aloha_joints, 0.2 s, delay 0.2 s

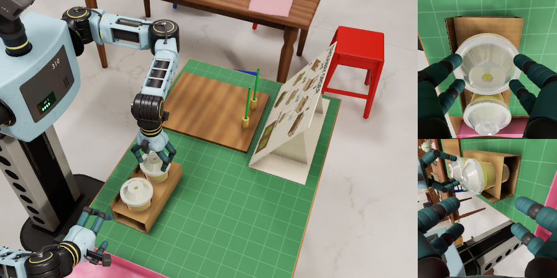R joints 20 54 1 95 -68 101 -69, 435 -284 177, -1 82 -57, 2 -57 -82, 59, tips 19 -38 120, 19 38 120, -19 38 120, -19 -38 120. L joints 90 15 -87 92 -90 93 75, 440 -11 131, -1 0 -100, 100 -3 -1, 60, tips 19 39 131, 19 -38 131, -19 -38 131, -19 38 131. Torso joints 649. Base. Camera 853 -655 1125, -23 60 -77, 93 38 2
[1.573, 0.260, -1.527, 1.601, -1.564, 1.616, 1.309, 0.54, 0.019, 0.039, 0.131, 0.019, -0.038, 0.131, -0.019, -0.038, 0.131, -0.019, 0.038, 0.131, 0.342, 0.950, 0.023, 1.663, -1.180, 1.764, -1.211, 0.53, 0.019, -0.038, 0.120, 0.019, 0.038, 0.120, -0.019, 0.038, 0.120, -0.019, -0.038, 0.120, 0.649, 0.000, 0.000, 0.000]

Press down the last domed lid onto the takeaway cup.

[1.549, 0.255, -1.548, 1.590, -1.588, 1.590, 1.303, 0.54, 0.019, 0.039, 0.131, 0.019, -0.038, 0.131, -0.019, -0.039, 0.131, -0.019, 0.038, 0.131, 0.357, 0.946, 0.011, 1.649, -1.184, 1.767, -1.214, 0.53, 0.019, -0.038, 0.120, 0.019, 0.038, 0.121, -0.019, 0.038, 0.120, -0.019, -0.038, 0.120, 0.648, 0.000, 0.000, 0.000]
